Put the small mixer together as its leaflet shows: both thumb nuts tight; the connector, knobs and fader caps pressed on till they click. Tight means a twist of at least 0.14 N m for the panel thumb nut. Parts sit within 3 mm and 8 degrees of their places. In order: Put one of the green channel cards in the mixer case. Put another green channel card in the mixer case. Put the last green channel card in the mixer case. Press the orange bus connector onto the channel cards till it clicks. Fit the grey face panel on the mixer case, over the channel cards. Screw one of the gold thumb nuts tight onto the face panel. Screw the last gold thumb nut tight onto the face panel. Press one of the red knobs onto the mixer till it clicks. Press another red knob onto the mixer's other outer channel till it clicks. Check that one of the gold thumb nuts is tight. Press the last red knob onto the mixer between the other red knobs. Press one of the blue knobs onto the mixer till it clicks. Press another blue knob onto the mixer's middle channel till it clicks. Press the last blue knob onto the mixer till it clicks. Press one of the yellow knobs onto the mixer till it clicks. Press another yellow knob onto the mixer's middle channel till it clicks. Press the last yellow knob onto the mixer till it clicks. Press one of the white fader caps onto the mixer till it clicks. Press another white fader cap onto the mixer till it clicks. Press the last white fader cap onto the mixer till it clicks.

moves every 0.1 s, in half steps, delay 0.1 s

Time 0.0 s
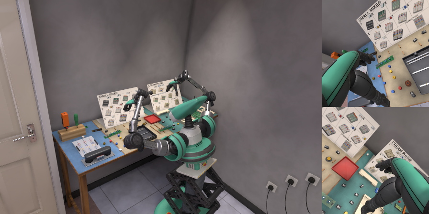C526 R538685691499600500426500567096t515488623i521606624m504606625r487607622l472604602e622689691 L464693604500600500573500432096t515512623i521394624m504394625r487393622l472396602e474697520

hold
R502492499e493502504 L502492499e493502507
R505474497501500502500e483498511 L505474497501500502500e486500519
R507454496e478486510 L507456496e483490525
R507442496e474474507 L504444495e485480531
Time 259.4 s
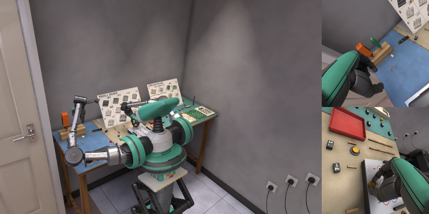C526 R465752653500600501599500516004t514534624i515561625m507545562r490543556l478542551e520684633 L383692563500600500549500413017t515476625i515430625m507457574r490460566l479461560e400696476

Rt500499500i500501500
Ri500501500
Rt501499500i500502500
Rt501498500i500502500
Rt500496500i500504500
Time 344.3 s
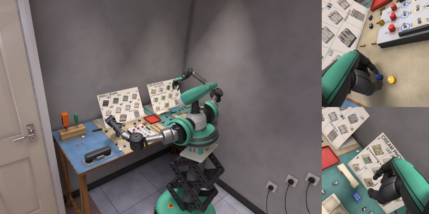C526 R552693734500600499412500547013t515528624i515567626m507544574r490540566l479539559e645689715 L433759626500600500472501404007t515469624i515437626m506456574r490460566l479461559e477713540

Lt500496500i500506500
Lt500498499i500503499
Lt501493498i501507498m500500498r500500498l500499498
Lt501492497i501507497m500500497r500500497l501500497
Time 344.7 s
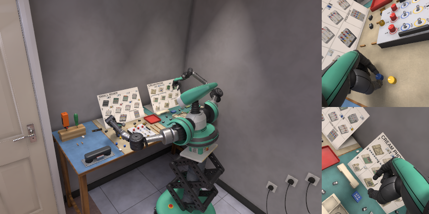C526 R552693734500600499412500547013t515528624i515567626m507544574r490540566l479539559e645689715 L433759626500600500472501404005t515468625i515440626m506456574r490460566l479461559e477713540

L500490500t501491498i501508498m500500497r500500497l501500497
L503478501m500500497r500500497l501499498
L513458501500498500500m500500497r500500497l500500498
L528444503500494500500i502509497m500500497r500500497l500500498
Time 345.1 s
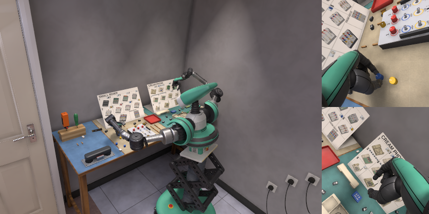C526 R552693734500600499412500547013t515528624i515567626m507544574r490540566l479539559e645689715 L433757626500600501472501404003t515467624i515440626m506456570r490460562l479460556e477712540

L559444510500488500500m500500497r500500497l500500498e510476465
L589456516500482500500t501491497m500500497r500499497l500499498e518476450
L609472518500478500500m500500497l500499498
L612482518500478500500
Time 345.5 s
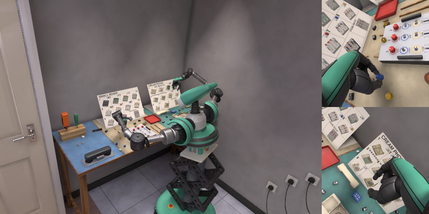C526 R552693734500600499412500547013t515528624i515567626m507544574r490540566l479539559e645690715 L446747628500600500481500402003t515467624i516440626m507456566r490460559l479460553e479708534

L601488516500480500500m500500497r500499498l500499498
L582490513501484497500
L556494509501488497500
L535496506m500499499r499498499l500499500
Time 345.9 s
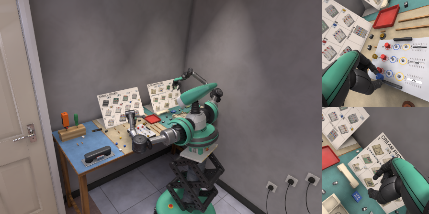C526 R552693734500600499412500547013t515528624i515567626m507544574r490540566l479539559e645690715 L465745631500600500494500400003t515467624i516440626m507456563r490459557l478459551e483706526

L516498502500498500500
hold
hold
L499506503
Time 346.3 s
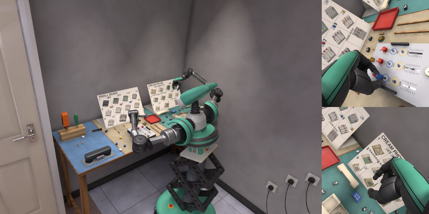C526 R552693734500600499412500547013t515528624i515567626m507544574r490540566l479539559e645690715 L468744631500600500496500400004t515467624i516440626m507455563r490457556l478458551e483706526

L502512506500498500500
L502516506
L501514502
L500510500
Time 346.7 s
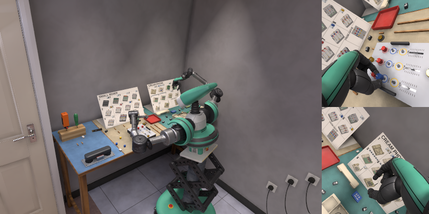C526 R552693734500600499412500547013t515528624i515567626m507544574r490540566l479539559e645690715 L468747632500600500497500400004t515467624i516440626m507455562r489457556l478458551e483707526

L498508501
L498506501
L498504501
L498504501
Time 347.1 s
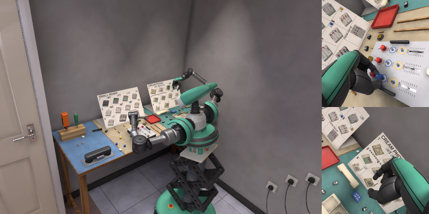C526 R552693734500600499412500547013t515528624i515567626m507544574r490540566l479539559e645690715 L468748632500600500497500400004t515467624i516440626m507455562r489457556l478458551e483707526

L500504500
L500506500
L500508500
L500508500
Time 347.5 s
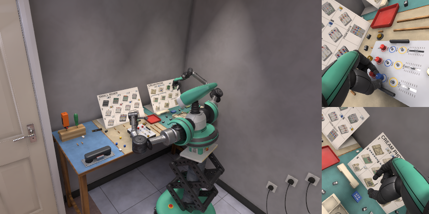C526 R552693734500600499412500547013t515528624i515567626m507544574r490540566l479539559e645690715 L468749633500600500497500400004t515467624i516440626m507455562r489457556l478458551e483707526

L502506499t502491498
hold
hold
L500500500
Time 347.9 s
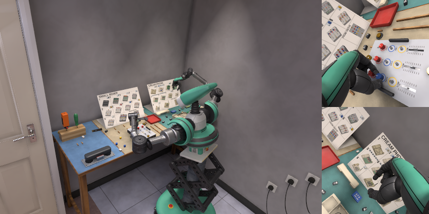C526 R552693734500600499412500547013t515528624i515567626m507544574r490540566l479539559e645690715 L468751632500600500497500400004t516467624i516440626m507455562r489457556l478458551e483708526

hold
hold
Lt500495499i500505499
Lt499500500i500501500
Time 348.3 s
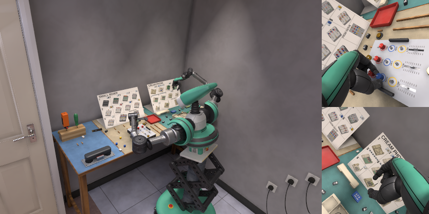C526 R552693734500600499412500547013t515528624i515567626m507544574r490540566l479539559e645690715 L468751632500600500497500400004t516467625i516440626m507455562r489457556l478458551e483708526

Lt500501500i500499500
Lt500502500i500499500
Lt501502500i500498500
Lt501502500i500497500
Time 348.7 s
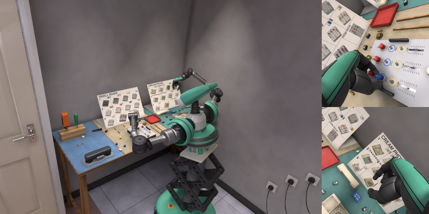C526 R552693734500600499412500547013t515528624i515567626m507544574r490540566l479539559e645690715 L468751632500600500497500400007t515469625i516438626m507455562r489457556l478458551e483708526

Lt500504500i500495500m500501504r500501504l501502502
Ll500501503
Li499498500m500501508r500502506l501502505
Lt499502500m500500505r500500504l500501503
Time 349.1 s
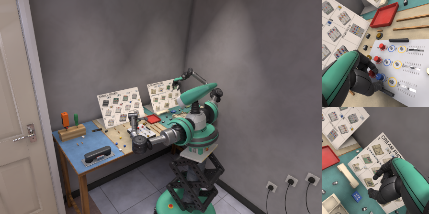C526 R552693734500600499412500547013t515528624i515567626m507544574r490540566l479539559e645690715 L468751633500600500497500400011t516471625i516434626m507456566r490458560l478459553e483708526

Lm500499504r500499503
Lt498503500m500500502r500500502l500500502
Lm499500502r500500502
Lt498503500i500500499m499500502
L499496498t498503500m500500502r500501501l501500502
L499488498
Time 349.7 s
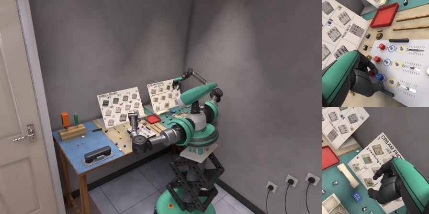C526 R552693734500600499412500547013t515528624i515567626m507544574r490540566l479539559e645690715 L468751633500600500497500400012t516472624i515434626m506456572r490458565l478460558e483708526

L499482498t498503500r500501501
L500480500l500501501
L500484500t500499500
Lt501498500
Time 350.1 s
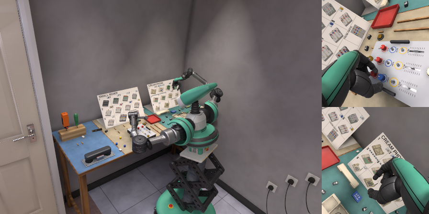C526 R552693734500600500412500547013t515528624i515567626m507544574r490540566l479539559e645690715 L468748632500600500497500400015t514475624i515433625m507456574r490460566l479461559e483707526

hold
hold
Lt501496500i500504500
hold
Lt500496500i500504500
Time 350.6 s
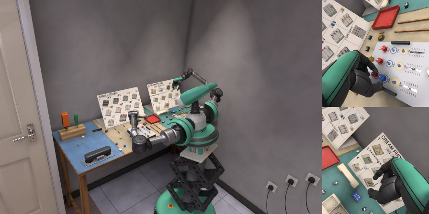C526 R552693734500600499412500547013t515528624i515567626m507544574r490540566l479539559e645690715 L468747632500600500497500400012t515472624i515434625m507456574r490460566l478461560e483707526

Lt500497500i500504500
Lt500497500i500504500
Lt500497500i500504500
Lt500497500i501504500
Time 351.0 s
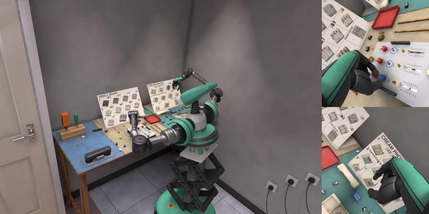C526 R552693734500600499412500547013t515528624i515567626m507544574r490540566l479539559e645690715 L468747632500600500497500400004t515467624i516440625m507456574r490460566l478461560e483707526

Lt500496500i501504500
Li501504500
Lt500496500i500504500
Lt500496500i500504500
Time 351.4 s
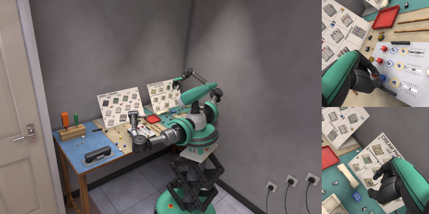C526 R552693734500600499412500547013t515528624i515567626m507544574r490540566l479539559e645690715 L468747632500600500497500400000t515463624i517444625m507456574r490460566l478461560e483707526

Li500504500
L503502501t499496500
L503504501t500497499i501504499
L503508501t501492497i502509497m500500498r500500498l501499498
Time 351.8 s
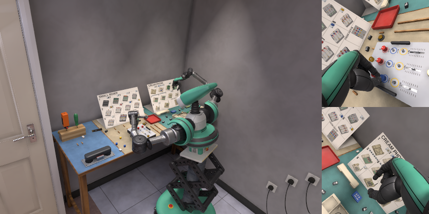C526 R552693734500600499412500547013t515528624i515567626m507544574r490540566l479539559e645690715 L468747632500600500497500400000t515460625i516447626m507456574r490460566l478461560e483707526

L503510501t500495498i501506498m500500497r500500497l501500497
L502512499t500495499m500500497r500500497l501500497
L502514499t501493498i501507497m500500497r500499497l500500498
L501518497499500498500t501492497i501508497m500500497l500499498
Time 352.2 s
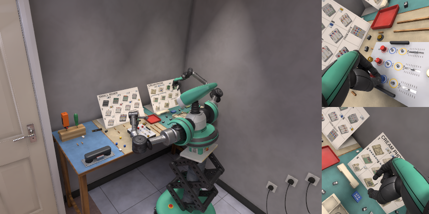C526 R552693734500600500412500547013t515528624i515567626m507544574r490540566l479539559e645690715 L468748633500600501497501400000t515460624i517449626m507456571r490460563l479461557e483707526

L499524498t501491497i501510497m500500497r500499498
L499526498t502489497i502511496m500500497r500499497l501499498
Li502512496m500500497l500499498
L499520498t501487496i502513495m500500497r500499497l500499498
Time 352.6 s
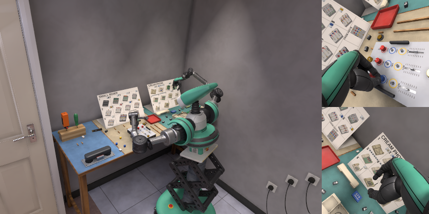C526 R552693734500600500412500547013t515528624i515567626m507544574r490540566l479539559e645690715 L469749633500600501497501400000t515460624i517449626m507456567r490459560l479460555e483708526

L499512498
L499504498t502488496m500499498r500499498l500499498
L499496498
L499490498r500499498
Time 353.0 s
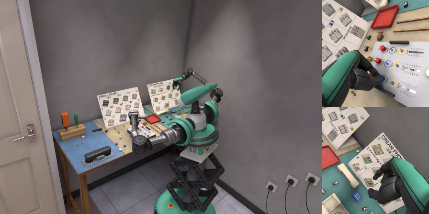C526 R552693734500600499412500547013t515528624i515567626m507544574r490540566l479539559e645690715 L469749633500600500497500400000t514459624i517449626m507456564r490458557l478459552e483708526

L500488500m500500499
Lt502490496i502510496
Lt501489496i502511496
L500498500t501488496i502512496
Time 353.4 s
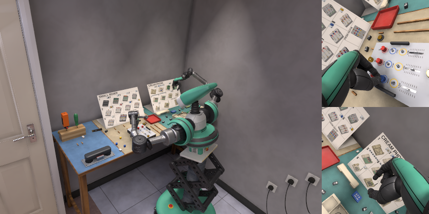C526 R552693734500600500412500547013t515528624i515567626m507544574r490540566l479539559e645690715 L468747633500600500497500400000t515459624i517449625m507455563r490457556l478458551e482707527

hold
Lt502489496i502510496
Lt501496499i500500501m500501504r500501503l501501502
Lm500501507r500502506l501502504
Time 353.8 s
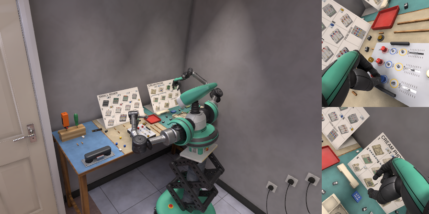C526 R552693734500600500412500547013t515528624i515567626m507544574r490540566l479539559e645690715 L468747633500600500497500400000t514460625i517451625m507455563r490457556l478458551e482707527

Lt501497499i500498500r500501503l500501502
Lt501501500i500496501m500500505r500500502l500500502
Lt501508500i499489501m500500504r500500502l500500502
Lt500512499i497482501m500500504
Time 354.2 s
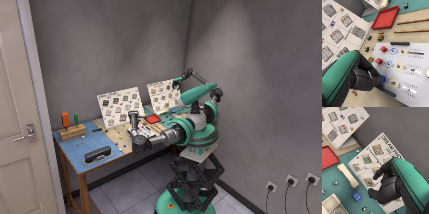C526 R552693734500600499412500547013t515528624i515567626m507544574r490540566l479539559e645690715 L468747633500600500497500400000t515461625i517449625m507456570r490458560l478460554e482707527

Li498482501r500500502l500500502
Lt500506500i499492498r500500502l500500502
hold
Li500501499r500500502l500500501
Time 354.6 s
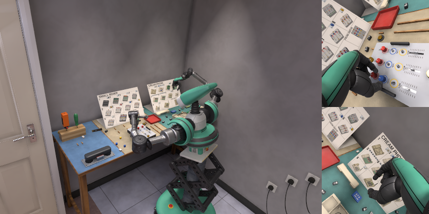C526 R552693734500600499412500547013t515528624i515567626m507544574r490540566l479539559e645690715 L468747633500600500497500400013t515472624i515432626m507456574r490458563l478460557e482707527

hold
L502508499r500501501l501501501
L501516497r500501501
L501522497
L500520500l500500501
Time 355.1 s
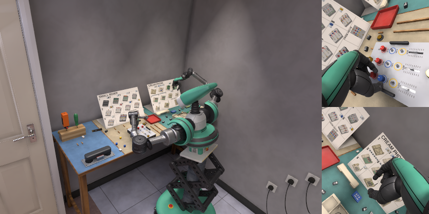C526 R552693734500600499412500547013t515528624i515567626m507544574r490540566l479539559e645690715 L469748632500600500497500400013t515473625i515433626m507456574r490459565l479461559e483708526

L500514500
hold
hold
hold
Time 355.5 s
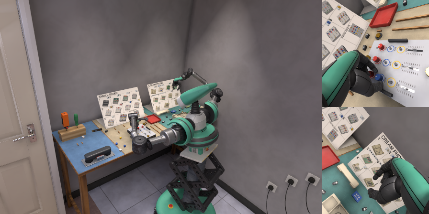C526 R552693734500600499412500547013t515528624i515567626m507544574r490540566l479539559e645690715 L469751632500600500497500400012t516472624i515433626m507456574r490459566l479461560e483708526

Lt499496500i500505500
hold
Lt499496500i500505500
Lt500496500i501505500
Lt500496500i501506500
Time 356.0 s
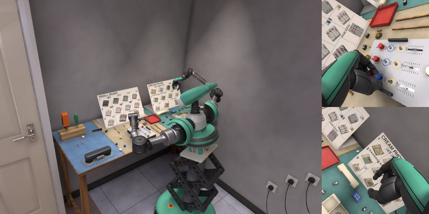C526 R552693734500600499412500547013t515528624i515567626m507544574r490540566l479539559e645690715 L468751632500600500497500400006t515468624i515438626m507456574r490459566l479461560e483708526

Lt500498499i500503499
Lt500495498i500505498m500500498r500500498l500500498
Lm500500497r500500497
L500498500t501493498i501507498m500500497l501500497
L500494500m500500497r500500497
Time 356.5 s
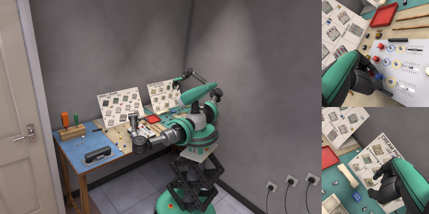C526 R552693734500600499412500547013t515528624i515567626m507544574r490540566l479539559e645690715 L468751632500600500497500400004t515467624i515440626m507456572r490459563l478461558e483708526

L500492500m500500497r500500497l501500498
L500490500m500500497l500500498
L502490499m500500497r499499498
Lt500493499i501508498l500499498
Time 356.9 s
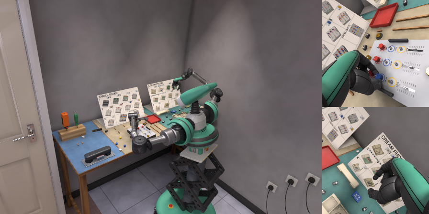C526 R551693734500600499412500547013t515528624i515567626m507544574r490540566l479539559e645690715 L468751632501600500497500400004t515467624i515440626m507456568r490460560l479460555e483708526

hold
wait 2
Lt501495498i501506498
Lt500498500i500502500
Lt500501500i500499500
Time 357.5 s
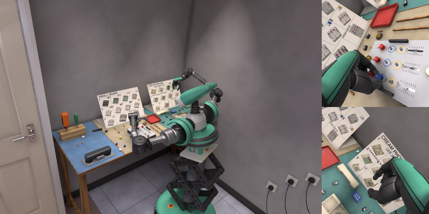C526 R551693734500600499412500547013t515528624i515567626m507544574r490540566l479539559e645690715 L468750632500600500497500400004t515467625i515439626m507456567r490459559l479460554e483708526

Lt500501500i500499500
Lt500502500i500498500
Lt500503500i499497500
L500500500t500505500i499495500m500500502r500500502l500500501
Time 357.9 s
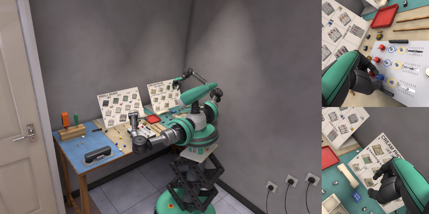C526 R552693734500600500412500547013t515528624i515567626m507544574r490540566l479539559e645690715 L469750632500600500497500400007t515469625i515437626m507456567r490459559l479460554e483708526

Lt501505499i500495499r500500503l500501503
Lm500500502r500500503l500501504
Lt500502500m499500502r500500503l501501504
hold
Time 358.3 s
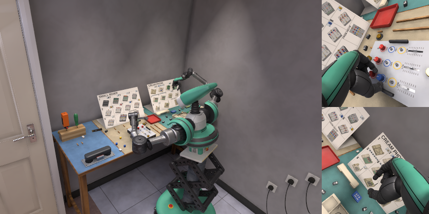C526 R552693734500600499412500547013t515528624i515567626m507544574r490540566l479539559e645690715 L468750632500600500497500400015t515474624i515432625m507456569r490459562l478461557e483708526

Lm500500502r500500502
L500498500m500500502l500500501e500492500
L500490500m500500502r500501501
L498478497501502502500m500500502r500501501
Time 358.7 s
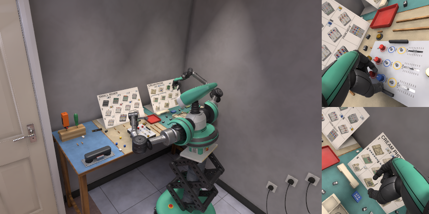C526 R552693734500600499412500547013t515528624i515567626m507544574r490540566l479539559e645690715 L468749632500600500497500400016t515475625i515432625m506456571r490459565l479461559e483708526

L495466484500508500500i500501500m500500502
L485456467500516500500m500500502
L469464437500532500500
L456478410500546500500m500500501
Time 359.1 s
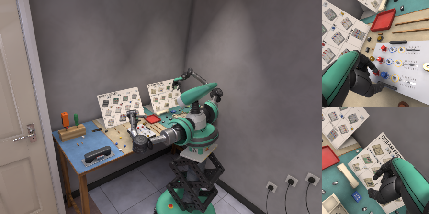C526 R552693734500600499412500547013t515528624i515567626m507544574r490540566l479539559e645689715 L466742628500600500489500401015t515475625i515432625m506456573r490460566l478461560e484706525

L449492392499554498500
L449498388499556498500
L450506390499556498500
L454516399499552498500
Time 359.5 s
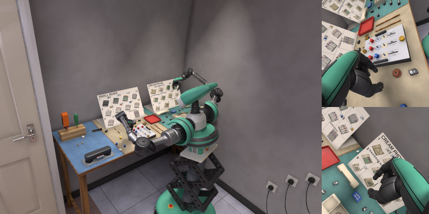C526 R552693734500600499412500547013t515528624i515567626m507544574r490540566l479539559e645689715 L456741607500600501454501411015t515475625i515432625m506456574r490460566l478461560e488705519

L464536423497540499500
L478550452497526499500
L490548478
L497534492
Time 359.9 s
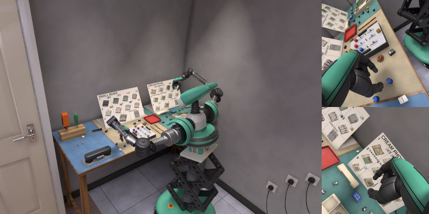C526 R552693734500600499412500547013t515528624i515567626m507544574r490540566l479539559e645689715 L450748594500600501434501425015t515475625i515432625m506456574r490460566l478461560e488706518

hold
hold
L500500500
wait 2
L502504499500502500500
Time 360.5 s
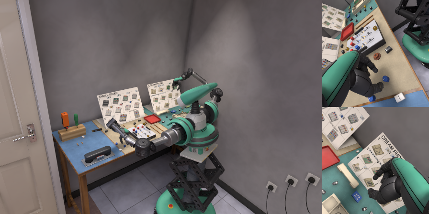C526 R552693734500600499412500547013t515528624i515567626m507544574r490540566l479539559e645689715 L450751593500600500434500425015t515475625i515432625m506456574r490460566l478461560e488707518

L502508499500504500500
L503518498501506502500
L502524496501506502500
L502530496
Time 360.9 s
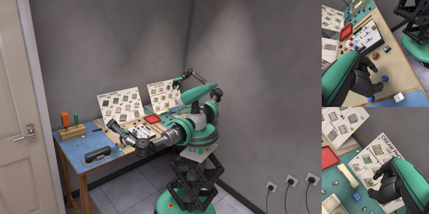C526 R552693734500600499412500547013t515528624i515567626m507544574r490540566l479539559e645689715 L450753593500600500432500427015t515475625i515432625m506456574r490460566l478461560e488707518

L501530497
L502524499
L500514500
L500506500
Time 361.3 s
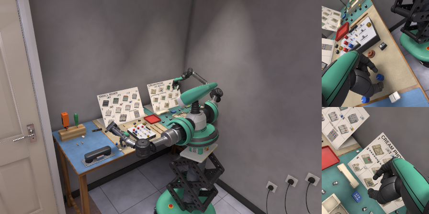C526 R552693734500600499412500547013t515528624i515567626m507544574r490540566l479539559e645689715 L450759593500600501431500428015t515475625i515432625m506456574r490460566l478461560e488708518

hold
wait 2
Lt500494500i500505500
hold
Lt500494500i500505500
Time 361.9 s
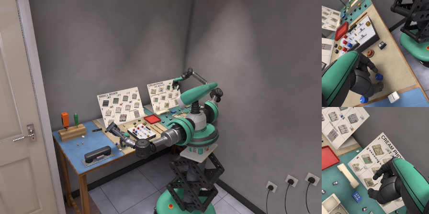C526 R552693734500600499412500547013t515528624i515567626m507544574r490540566l479539559e645689715 L450760593500600501431500428013t515473625i515433625m506456574r490460566l478461560e488708518

Lt500495500i500505500
Lt500495500i500505500
Lt500499500i500502500
Lt501495498i501505498m500500499
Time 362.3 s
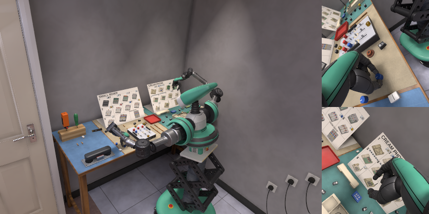C526 R552693734500600499412500547013t515528624i515567626m507544574r490540566l479539559e645689715 L450760593500600501431500428005t515467625i515438626m506456574r490460566l478461560e488708518

Lt501491497i502509497m500500497r500500497l501500497
L500494500
L500484500t500491497m500500497r500500497
L501464502m500500497r500500497l501499497
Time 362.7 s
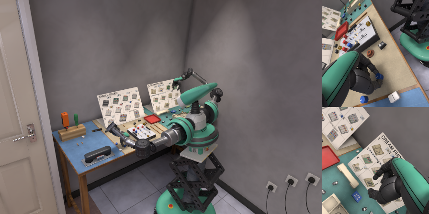C526 R552693734500600499412500547013t515528624i515567626m507544574r490540566l479539559e645689715 L450759593500600501431500428003t515466624i516440625m506456572r490460563l479461557e488708518

L503442501m500500497
L511424517500504500500t501492498i501509497m500500497r500500497l500500498
L524416541500510500500m500500497r500499497l500500498e480486525
L540432572499516498500
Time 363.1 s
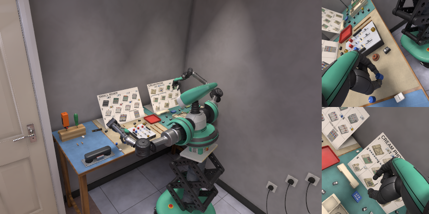C526 R552693734500600500412500547013t515528624i515567626m507544574r490540566l479539559e645689715 L451749593500600501430500428003t515466624i516440625m507456568r490460560l479460554e488707518

L552460595499518498500i501508498m500500497r500499498l500499498
L561488608500520500500
L563498612500522500500
L562500610500524500500m500499498r500499499l500499499e463504583
